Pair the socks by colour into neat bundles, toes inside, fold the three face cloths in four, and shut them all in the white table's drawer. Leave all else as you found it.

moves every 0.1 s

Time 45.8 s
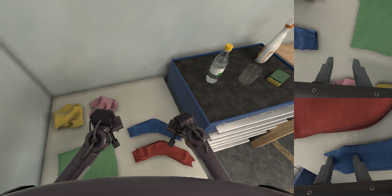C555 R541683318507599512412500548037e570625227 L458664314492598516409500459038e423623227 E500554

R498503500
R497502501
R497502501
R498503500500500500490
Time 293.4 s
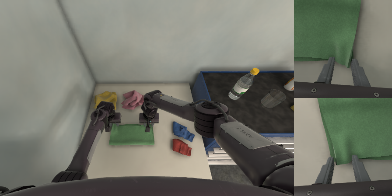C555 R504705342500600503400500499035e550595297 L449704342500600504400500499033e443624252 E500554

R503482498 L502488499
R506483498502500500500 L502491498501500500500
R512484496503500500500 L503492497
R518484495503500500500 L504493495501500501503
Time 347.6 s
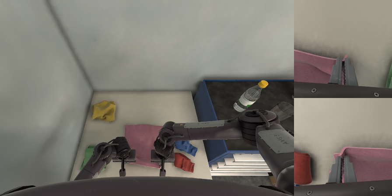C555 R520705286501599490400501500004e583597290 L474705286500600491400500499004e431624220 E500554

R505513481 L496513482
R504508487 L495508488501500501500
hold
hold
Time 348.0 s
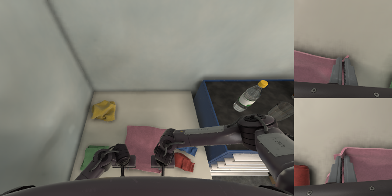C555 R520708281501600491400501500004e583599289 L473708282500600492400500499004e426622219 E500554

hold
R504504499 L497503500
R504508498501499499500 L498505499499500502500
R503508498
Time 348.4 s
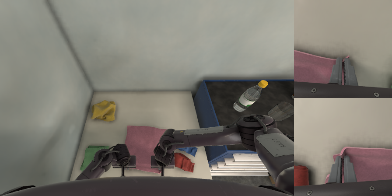C555 R520709281501600491400501500004e583600288 L474709282500600491400500499004e426622220 E500554

R504504499 L497500500
R504500499 L497500500
hold
R504502500500499499510 L496501500500500501510
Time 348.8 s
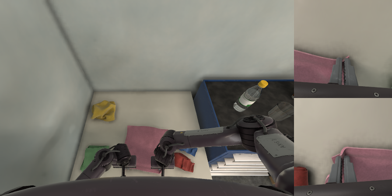C555 R520710281500600492400501500004e583600288 L474709282500600491400500499004e426623220 E500554

R505502500500499499508 L495501500500500501508
R506501499499500499513 L495501499500500501512
R507501499 L495501499
R505501500500499499518 L496500499500500501506
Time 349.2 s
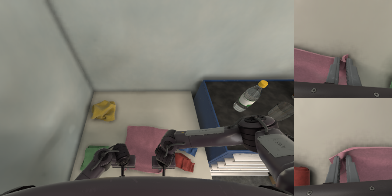C555 R521710281501600491400501500012e584599288 L472710282499600491400499499012e426622220 E500554

R503500500
R503500500500500499504 L498500499500500500503
R503500499 L498501499
R502500499500500500505 L498501499501500500505
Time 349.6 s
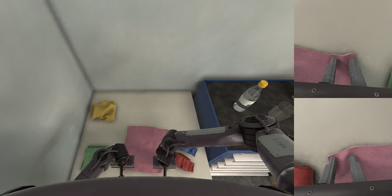C555 R523710281502600491400502500026e584599288 L471710282499600491400499499023e426622219 E500554

R502500499 L498500500
R502500499500500500504 L497499500500500500504
R503500499 L497500499
R503500499500500500505 L498500499500500500503
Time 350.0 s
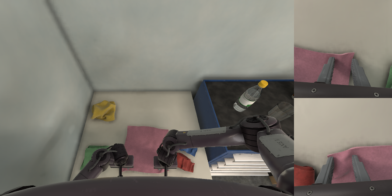C555 R524710281502600491400502500035e585599288 L470710282499600491400499499032e425622219 E500554

R503501499 L498500499
L498500499
L499501499
hold
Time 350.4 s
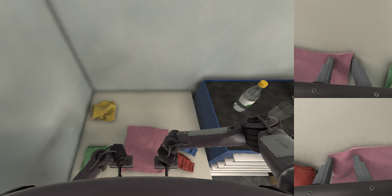C555 R524711281502600491400502499040e586599287 L469710282499600491400499499035e425622219 E500554

hold
L500500499
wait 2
R500485503501500501500 L502485503
R500472508501500502496 L503473509501501499497
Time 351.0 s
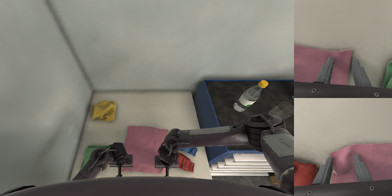C555 R524706282501600492400501500040e587598287 L470706283499600492400499499035e426622218 E500554

R501476515502501502497 L504477515502502499500
R502487521503501500494 L504487522502501500500
R503492528503501500500e499491508 L504492531503501500500
R503494535503501500496e498490509 L505494536503501500495
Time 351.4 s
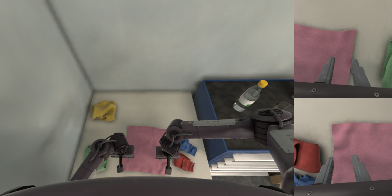C555 R525700293500600496400500501035e590593290 L471701295500600495400500502030e431624221 E500554

R504496538503501500500e497492508 L504495540503501500500
R504496538503501500500e496493507 L505496541503502500500
R505497537504502500500e496494507 L504498540504501500500
R504499535504502500500 L504499537504501500500
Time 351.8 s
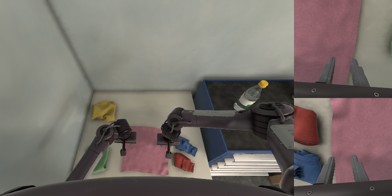C555 R527699310500600501400500504032e589590292 L473699312500600500400500503030e435626234 E500554

R503500533504501500500 L503500535504501500500
R502501532504501500497 L503501536505501500500
R503503532504501500497 L503503536505501500500
R502504532504501500500 L503504535504500500500
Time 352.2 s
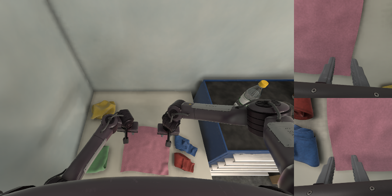C555 R528700325500600506400499505032e586589294 L475701329499600506400499505030e436625247 E500554

R502506532504502500500e486499506 L503505535504500500500
R502506530504502500500e486499506 L502506533504501500500
R501503518503501500500 L501503520
L500500505
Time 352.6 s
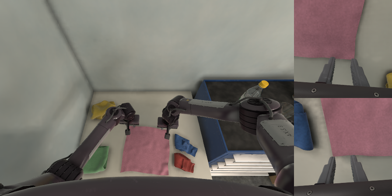C555 R529703335500599510400499507029e581589296 L476703340499600510400499505030e437622258 E500554

hold
L500499497501500500500
hold
hold
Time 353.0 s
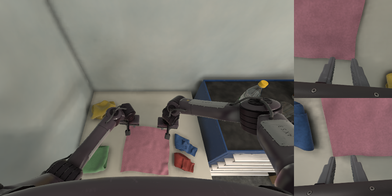C555 R529703335500599511400499507029e581589296 L476703340499599511400499505030e437622259 E500554

hold
hold
hold
hold
hold
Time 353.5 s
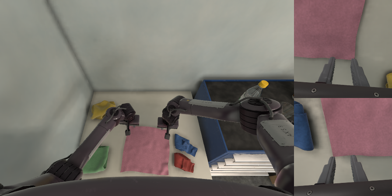C555 R529703335500599511400499507029e581589296 L476703340499599510400499505030e437622258 E500554

hold
L499500498
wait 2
L499499499
hold
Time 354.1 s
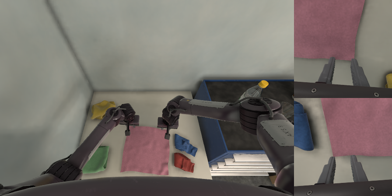C555 R529703335500599511400499507029e581589296 L475703340499599510400499505030e436622258 E500554

R500503499 L499503500
R499510498 L499510500
R499515498499500500500 L500515500499500500500
R499516498 L499516500
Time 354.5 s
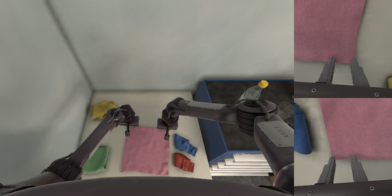C555 R529707335500600510400499507029e579591296 L475707340499600510400499505030e437622260 E500554

R499512498499499500500 L500511501
R500505498 L500505500
L500500499
hold
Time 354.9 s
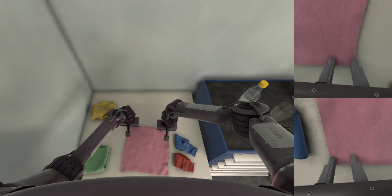C555 R529710334500600509400499506029e577593295 L475710340499600509400499505030e438621262 E500554

R500500499 L500500498499500500500
hold
hold
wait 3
R499499500
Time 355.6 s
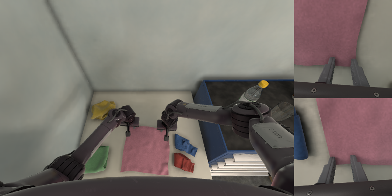C555 R529710334500600509400499506029e577593295 L475710340499600509400499505030e438621262 E500554

hold
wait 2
R500500499
R500501499 L499501499
R500502499
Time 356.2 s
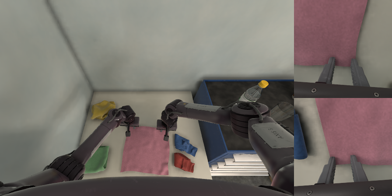C555 R528711335500600509400499506029e576593295 L475711340499600509400499505030e438621262 E500554

R500502499 L500501499
R500502499 L500502499500500500497
L500501499500500500490
L499501499500500500490
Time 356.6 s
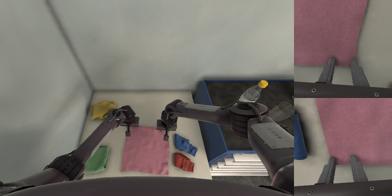C555 R528711335500600509400499506029e576594296 L475711341500600509400499505030e438621263 E500554

L499502499500500500490
R499501499500500500494 L500502499500500500504
R498502499 L501502499
R497502499500500500490 L502501499500500500497
